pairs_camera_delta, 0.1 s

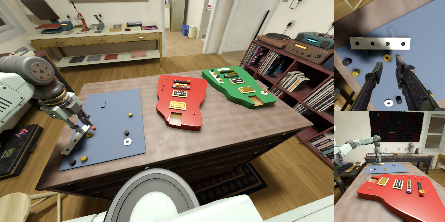R -345 62 462, 0 67 75, 20 -73 65, 29. Base. Head -14 48. Camera 466, 0 -67 -74

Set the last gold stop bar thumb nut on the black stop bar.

position x=-9 y=+12 z=+5 rotation rx=-0.1 ry=-0.2 rz=+0.2 | head pan=+0.1 tilt=+0.0
